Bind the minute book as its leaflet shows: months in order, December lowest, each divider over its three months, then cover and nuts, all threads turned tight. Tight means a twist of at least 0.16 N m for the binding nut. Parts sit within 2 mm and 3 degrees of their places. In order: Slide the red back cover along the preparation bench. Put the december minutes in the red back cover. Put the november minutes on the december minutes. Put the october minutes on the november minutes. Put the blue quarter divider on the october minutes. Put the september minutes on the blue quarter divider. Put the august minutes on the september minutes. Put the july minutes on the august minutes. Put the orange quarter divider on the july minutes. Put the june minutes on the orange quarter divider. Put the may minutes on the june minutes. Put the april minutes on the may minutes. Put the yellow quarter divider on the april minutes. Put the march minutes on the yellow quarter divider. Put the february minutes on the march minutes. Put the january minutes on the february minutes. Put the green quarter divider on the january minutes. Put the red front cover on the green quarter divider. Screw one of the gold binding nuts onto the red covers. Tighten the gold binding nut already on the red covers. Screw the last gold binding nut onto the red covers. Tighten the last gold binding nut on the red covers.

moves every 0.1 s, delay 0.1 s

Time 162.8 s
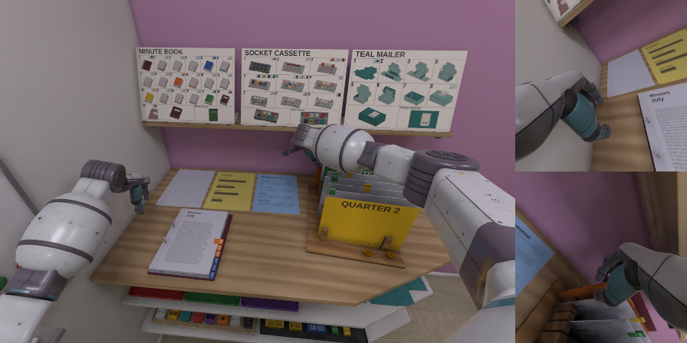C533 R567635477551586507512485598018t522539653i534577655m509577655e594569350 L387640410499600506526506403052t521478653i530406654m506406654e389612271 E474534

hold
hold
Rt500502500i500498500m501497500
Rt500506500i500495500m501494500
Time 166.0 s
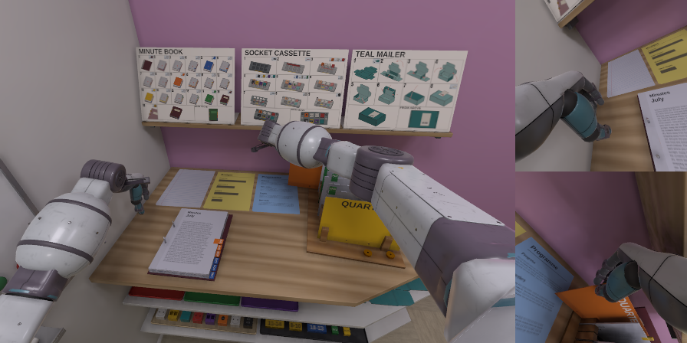C533 R536634484551586506512485598000t521549653i534567654m509567655e565570358 L387640410499600506526506403052t521478653i530406654m506406654e389612271 E474534

hold
R500501500
hold
hold
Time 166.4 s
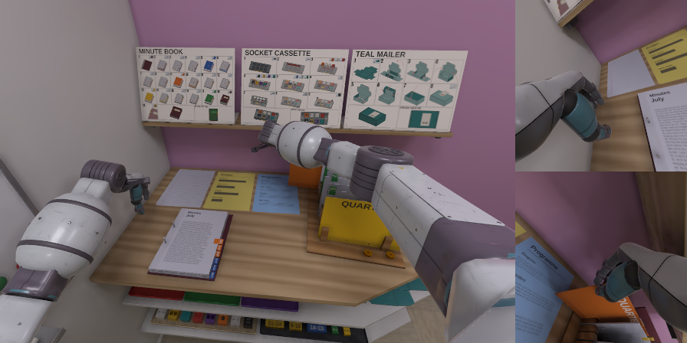C533 R536635484551586506512485598000t521549653i534567654m509567655e566570358 L387640410499600506526506403052t521478653i530406654m506406654e389612270 E474534

hold
Rt501503499i500499500m500498499
R500501500t501500500i500499500m500499500
R500502500t500499500i500501500m500501500
hold
Rt500499500i500502500m500502500
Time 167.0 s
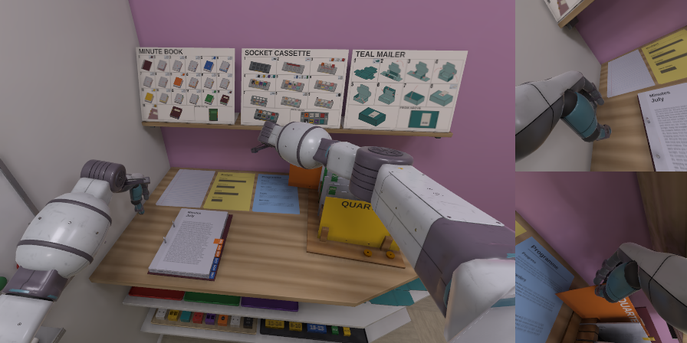C533 R536635484551586506512485598001t522547653i534568654m509568655e565571358 L387640410499600506526506403052t521478653i530406654m506406654e389612271 E474534

R500499500t500499500i500502500
Rt500495500i500505500m500505500
R502498500501500501500t500494500i500506500m500506500
R511499498502499506500
R522500495504499511500e542498491
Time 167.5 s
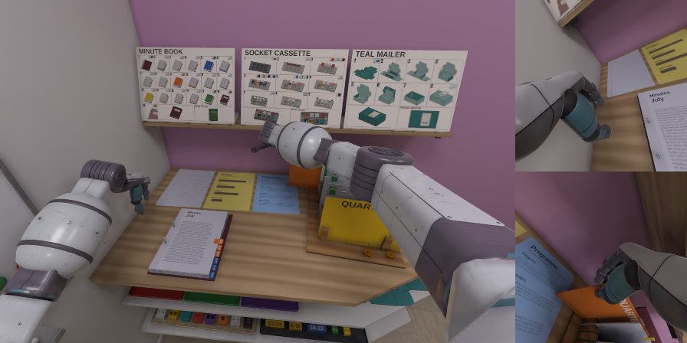C533 R538635484549587508512484598012t522542653i534574654m509575655e570571357 L387640410499600505526506403052t521478653i530406654m506406654e389612270 E474534

R533501493506500516500e558499485
R539501491507499519500i500501500e565501479
R542503490508499521500m500500499e567502474
R540500491508499521500
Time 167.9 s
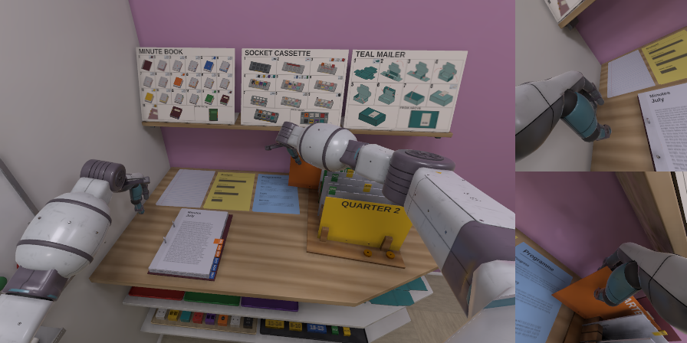C533 R549636481530594516515479597014t522541653i534575654m509575655e594571349 L387641410499600505526505403052t521478653i530406654m506406654e389612270 E474534

R535500492507499519500
R527502493505499515500
R515501496503499509500
R505500499501500504500
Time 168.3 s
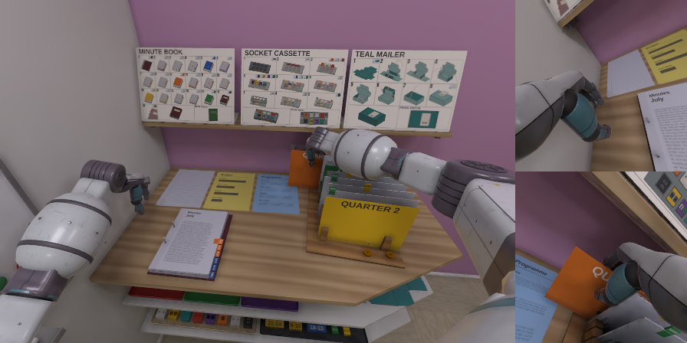C533 R561636479506596526520474594014t522541653i534575654m509575654e610570341 L387640410499600506526506403052t521478653i530406654m506406654e389612271 E474534

hold
hold
Rt500502500i500499500m500499500
Rt500505500i500496500m500496500
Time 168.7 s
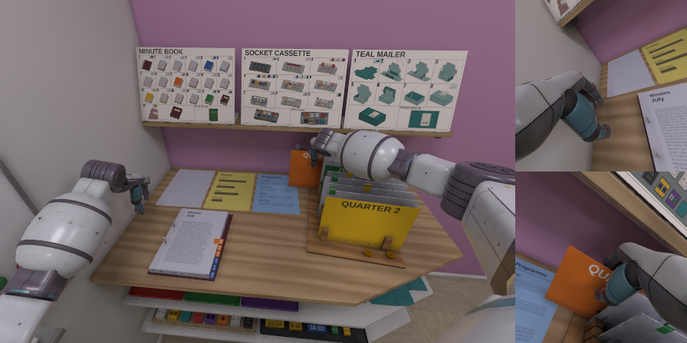C533 R562636479505597525520474594014t522541653i534575654m509575654e611571340 L387640410499600505526506403052t521478653i530406654m506406654e389612270 E474534

hold
Rt500505500i500496500m500496500
Rt500504500i500496500m500496500
Rt500504500i500496500m500496500
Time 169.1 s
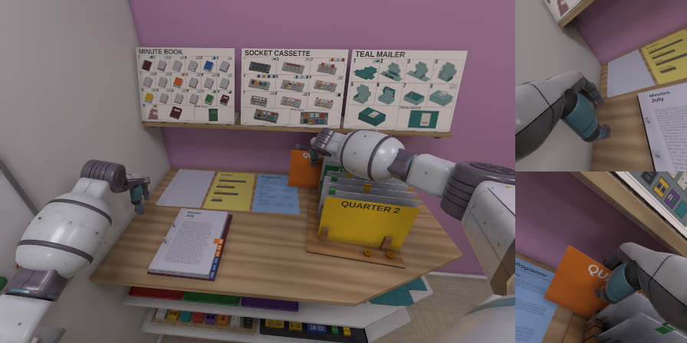C533 R562636479505597525520474594003t522547653i534570654m509570654e611571340 L387640410499600506526506403052t521478653i530406654m506406654e389612270 E474534

Rt500504500i500495500m500495500
Rt500499500i500495500m499500500
Rt500508497i499497499m499497498
Rt502518493i498494497m499493496
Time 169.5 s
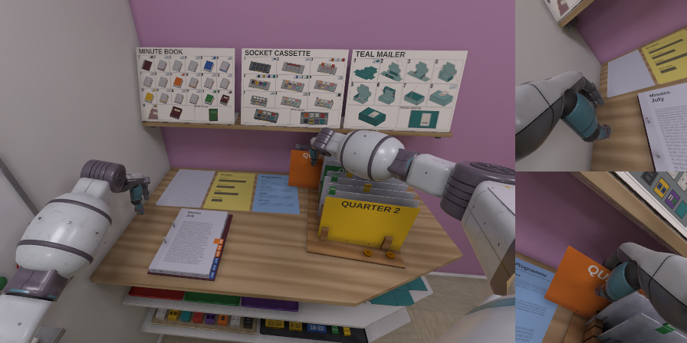C533 R562636479505597526520474594000t522547654i535567655m509568655e610570341 L387640410499600506526506403052t521478653i530406654m506406654e389612271 E474534

Rt503525490i497491495m499490495
hold
Ri497489496m499489495
hold
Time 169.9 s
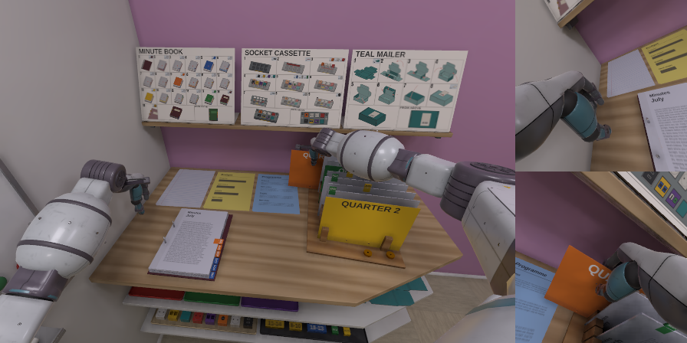C533 R562636479505597525520474594000t522550652i533567654m508568654e610571340 L387640410499600506526506403052t521478653i530406654m506406654e389612270 E474534

hold
Rt503522491
R498500500
R488498502
R475496504500499500500
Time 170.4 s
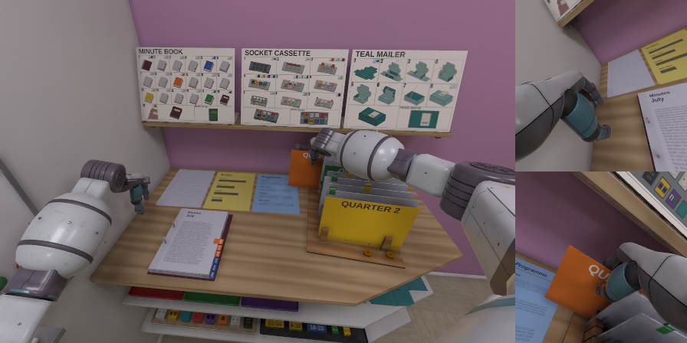C533 R560636479505597525520474594000t521550652i533567654m508567654e609571341 L387640410499600505526506403052t521478653i530406654m506406654e389612270 E474534

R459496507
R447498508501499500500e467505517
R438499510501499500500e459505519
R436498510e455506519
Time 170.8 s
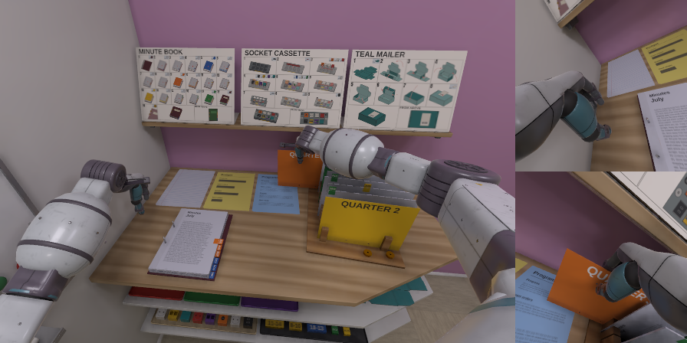C533 R536635483504597526519474595000t521551652i533568655m508568654e596573348 L387640411499600506526506403052t521478653i530406654m506406654e389612271 E474534

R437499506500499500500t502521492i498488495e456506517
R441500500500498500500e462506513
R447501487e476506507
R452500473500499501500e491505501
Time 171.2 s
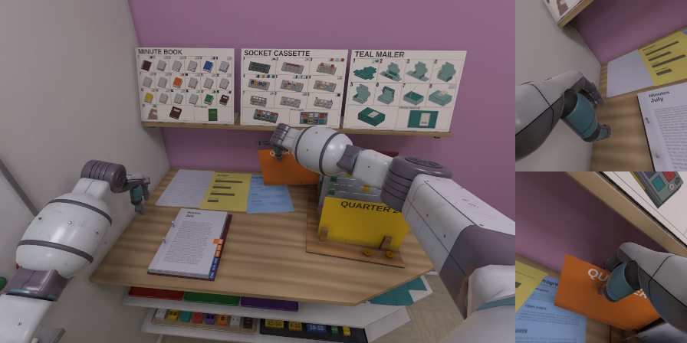C533 R516634482504597526517474595000t519552652i533567655m508568655e581575353 L387640411498600506526506403052t521478653i530406654m506406654e389612271 E474534

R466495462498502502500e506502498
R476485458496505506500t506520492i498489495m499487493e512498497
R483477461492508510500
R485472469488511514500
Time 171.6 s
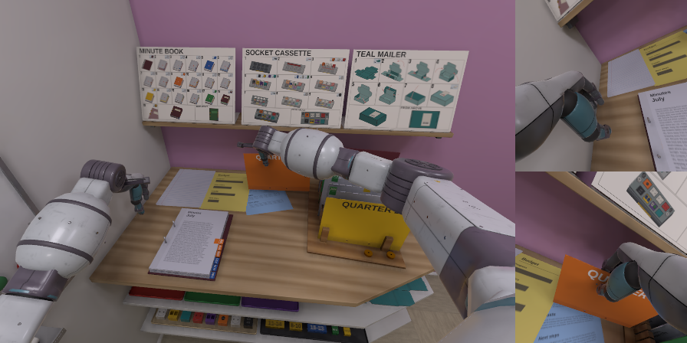C533 R504629466497598521525480595000t519551652i533567654m508568655e585575352 L387640411499600506526506403052t521478653i530406654m506406654e389612271 E474534

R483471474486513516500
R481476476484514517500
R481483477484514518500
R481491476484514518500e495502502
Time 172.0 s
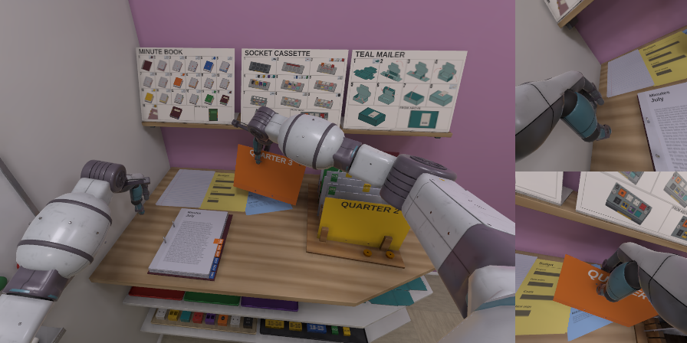C533 R495619455475597504545508589000t519551652i534567654m508569655e584574352 L387641410499600505526506403052t521478653i530406654m506406654e389612270 E474534

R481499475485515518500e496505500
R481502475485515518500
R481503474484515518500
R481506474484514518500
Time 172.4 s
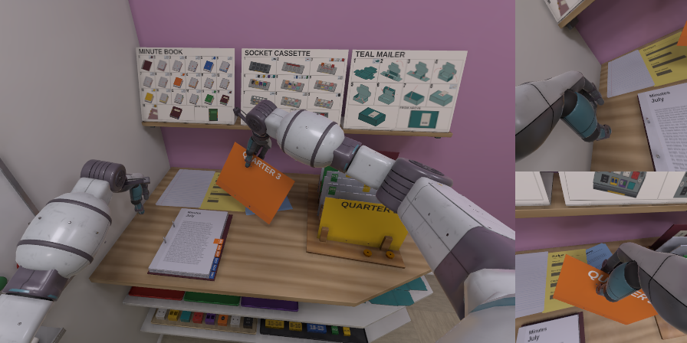C533 R484619442447585492557543570000t521551652i533567654m508568655e583578352 L387640411499600506526506403052t521478653i530406654m506406654e389612271 E474534

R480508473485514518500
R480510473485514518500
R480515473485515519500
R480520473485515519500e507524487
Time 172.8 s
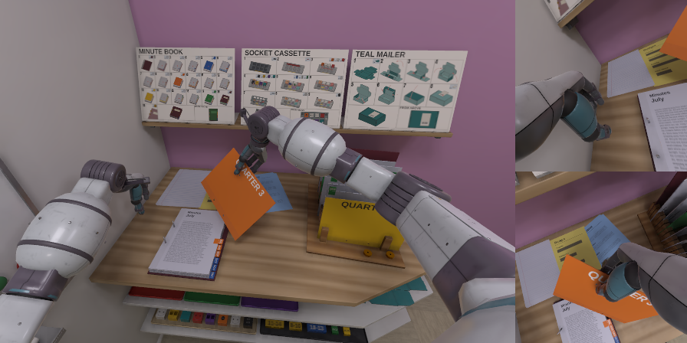C533 R476623432428568490556567549000t521551652i533567654m508568655e584587348 L387640411499600506526506403052t521478653i530406654m506406654e389612271 E474534

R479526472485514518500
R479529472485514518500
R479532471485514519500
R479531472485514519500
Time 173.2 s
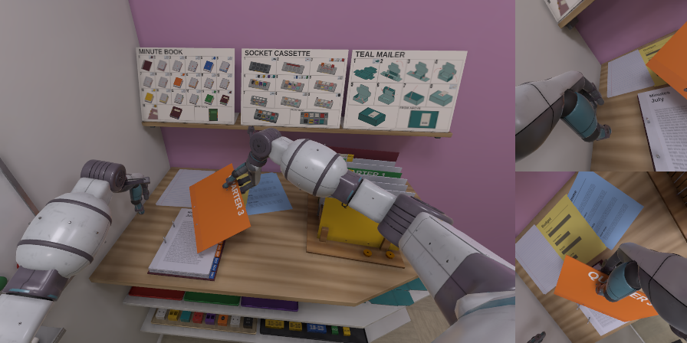C533 R466634420411545495543587522000t521551652i533567654m508568655e587599340 L387641411499600505526506403052t521478653i530406654m506406654e389612270 E474534

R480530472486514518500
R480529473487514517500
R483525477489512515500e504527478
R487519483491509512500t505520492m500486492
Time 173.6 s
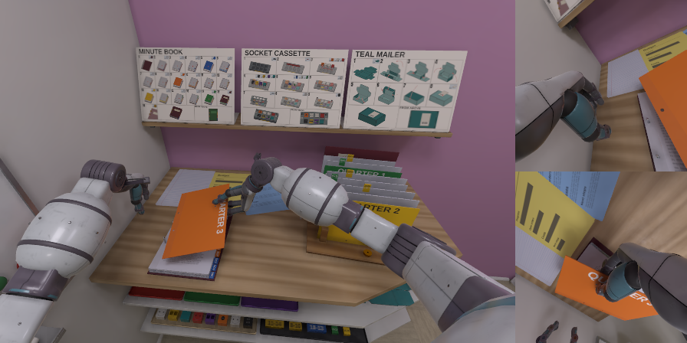C533 R457645410403523507523597498000t521551652i533567654m508568655e588613330 L387640410499600505526506403052t521478653i530406654m506406654e389612271 E474534

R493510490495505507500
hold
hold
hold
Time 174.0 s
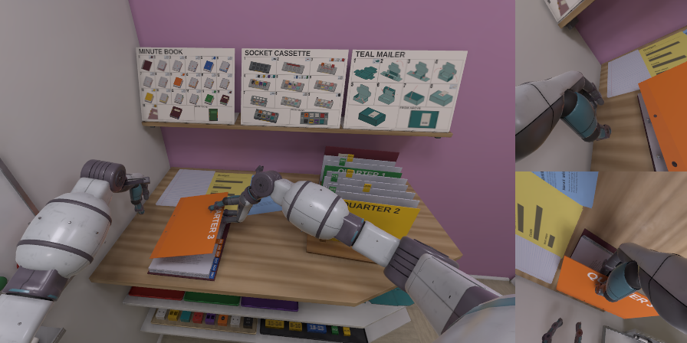C533 R455647408402518511517598493000t522550652i534567654m511568654e589616328 L387640411499600506526506403052t521478653i530406654m506406654e389612271 E474534

R497506500
R494510501500501501500
R492513501500503501500
R492513501501503500500
